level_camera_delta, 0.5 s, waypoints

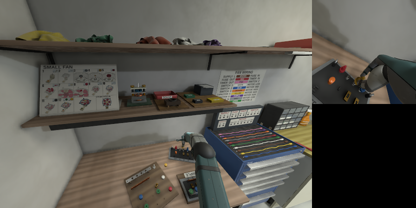R 262 763 782, 0 100 1, 15 -1 99, 1, tips 15 35 124, 16 59 125, 7 45 64. Base. Camera 872, 0 39 92, 100 0 0

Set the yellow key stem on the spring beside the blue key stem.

R516525516501500500499t500506498i500495498m500500500 B500500500
